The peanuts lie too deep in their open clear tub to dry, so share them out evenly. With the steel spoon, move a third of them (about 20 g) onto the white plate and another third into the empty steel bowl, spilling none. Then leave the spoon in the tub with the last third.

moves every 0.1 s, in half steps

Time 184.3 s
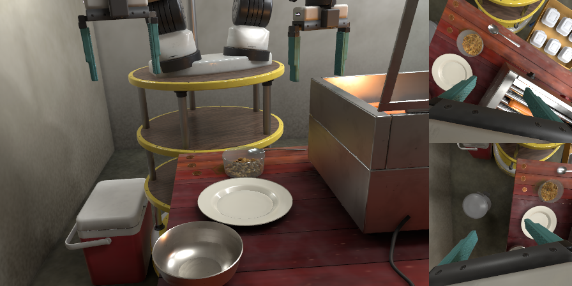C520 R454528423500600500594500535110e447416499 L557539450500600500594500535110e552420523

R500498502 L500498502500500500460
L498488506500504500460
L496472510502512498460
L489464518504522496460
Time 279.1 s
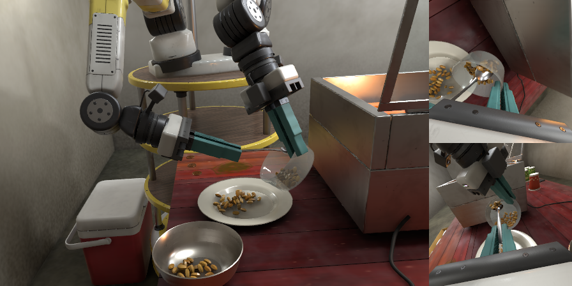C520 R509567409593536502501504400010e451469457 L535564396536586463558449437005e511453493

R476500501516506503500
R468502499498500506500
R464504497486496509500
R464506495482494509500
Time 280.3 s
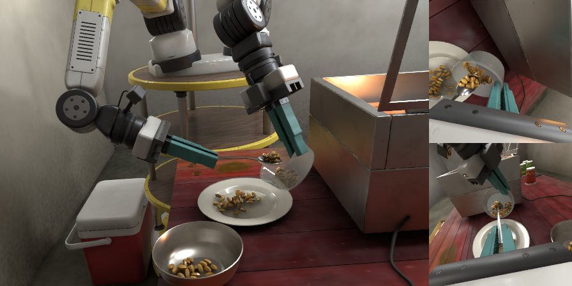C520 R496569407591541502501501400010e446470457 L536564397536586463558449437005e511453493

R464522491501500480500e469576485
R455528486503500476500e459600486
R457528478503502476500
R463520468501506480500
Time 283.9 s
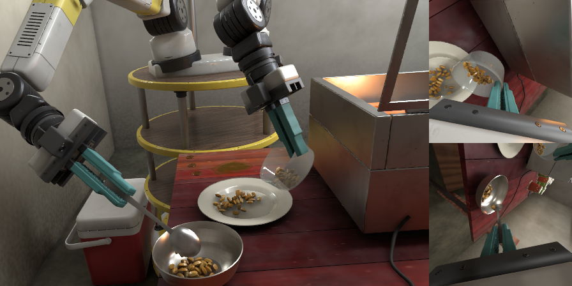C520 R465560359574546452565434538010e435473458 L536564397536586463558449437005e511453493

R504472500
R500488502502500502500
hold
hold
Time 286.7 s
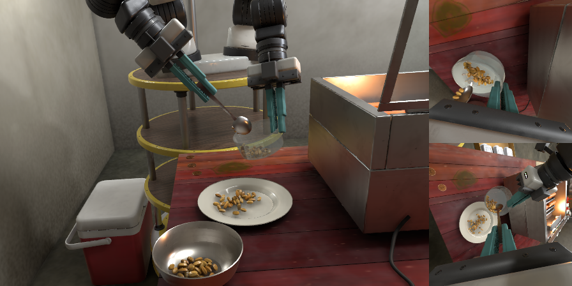C520 R496540423564577499577436503010e462425486 L531564430499589455593485468005e531429509

R500520552537524526500 L485534573493484528500
R498528556537528526500 L483542573493484528500
R494538552535532523500 L483546565495486526500
R492548548535534519500 L488548556495490522500
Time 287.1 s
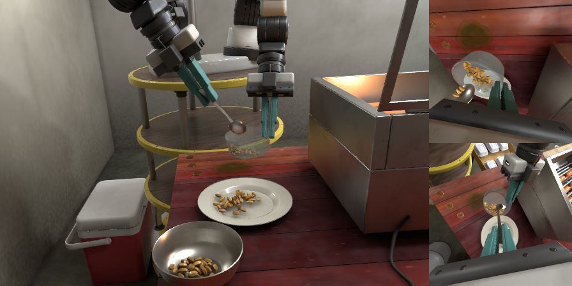C520 R495547434549587510585455471010e470424488 L527573445487585449598503480005e542431507

R488554538533538513500 L490550542495494516500
R483558531534542509500e528540463 L493550530498496510500
R481558523534546505500e520548455 L495546518500496506500
R481556519534548501500e506552452 L498540508
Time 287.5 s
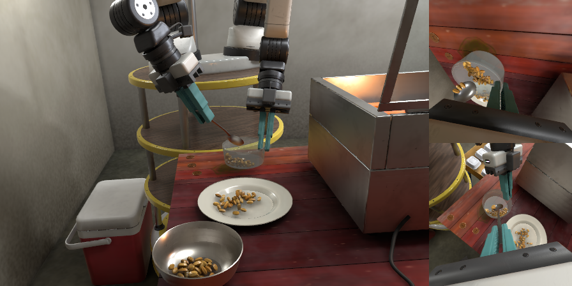C520 R492559441547587518572474436010e476431481 L526584452482583447598511484005e547441500

R479548517534548499500e498550454 L500528502
R483538519534548497500 L500518502
R489532522530542497500 L500510502
R495530520526534495500 L500506502
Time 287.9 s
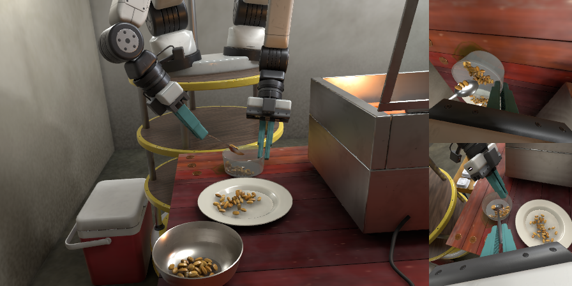C520 R489569444555581521545493411010e474440473 L526589452482583447598511484005e546445496

R501532516520520489500
R508536510513510484500
R514536509507504484500
R516534509505502486500
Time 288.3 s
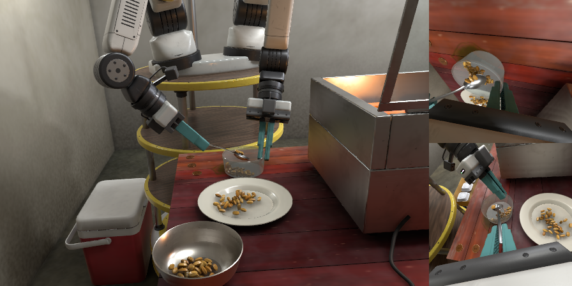C520 R490576446563574524535501406010e470450465 L526590452482583447598511484005e546446496

R516530507504500488500
R514524507502500490500
R514518509502500494500
R512514506502500496500
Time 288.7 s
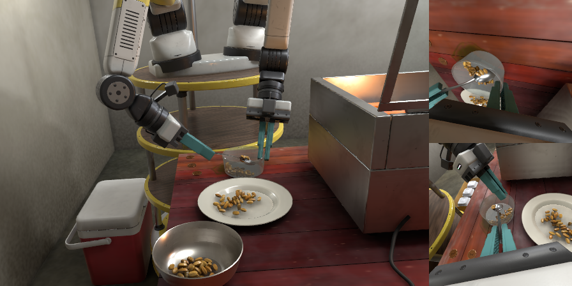C520 R493582448569567526535501406010e468457461 L526589452482583447598511484005e546446496

R510510504500500496500
R506508504
hold
hold
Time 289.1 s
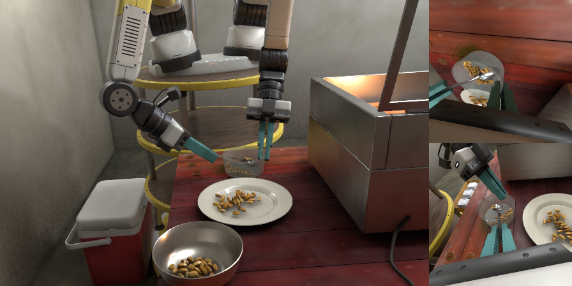C520 R494585448571566526535500406010e467460460 L526589452482583447598511484005e546446496

hold
R502498502
hold
R500498502500500500522 L502500502498500500517
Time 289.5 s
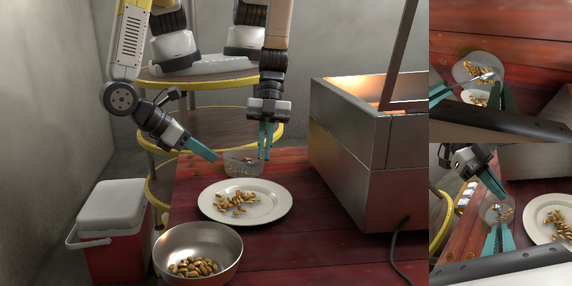C520 R495585448571566526535500406010e468460460 L526589452482583447598511484005e546446496

R500498502
L500498502
hold
hold
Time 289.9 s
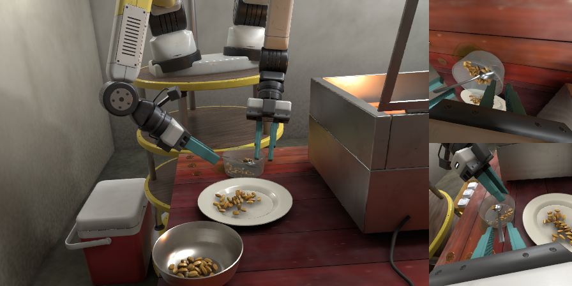C520 R495585448571566527535500406032e467460460 L526590452483582446598511484022e546446496

hold
R500498502 L500498502
R496490502 L500490502
R492480500 L500480502
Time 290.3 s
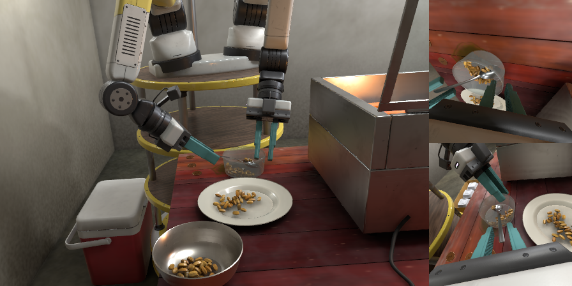C520 R494584448571566527535500406032e467459461 L526589452483582446598511484022e546445496

R486466497e502482508 L502466504
R482454495 L502452508
R478438493 L503436516
R474428493 L507424522
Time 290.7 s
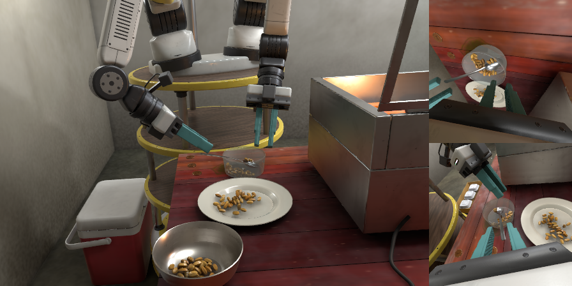C520 R491576447571566526535500406032e466452464 L526581453483582446598511484022e547436504

R474420491 L509418526
R474420491 L509422528
R480436493 L507440522
R488458498 L505462514
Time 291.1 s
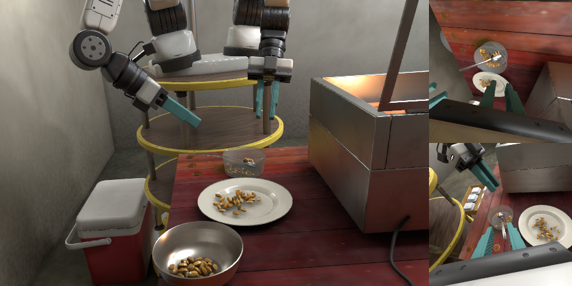C520 R485560445571566526535500406032e463441470 L528564458483582446598511484022e549422519

R494482500 L504484506
R498494502
L500498502
hold
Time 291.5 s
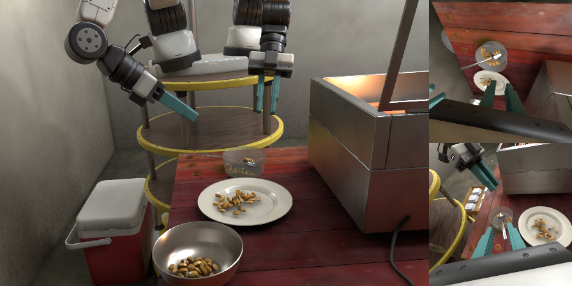C520 R484556444571566527535500406032e463440471 L528561459483582446598511484022e550421521

hold
hold
L500500502
hold
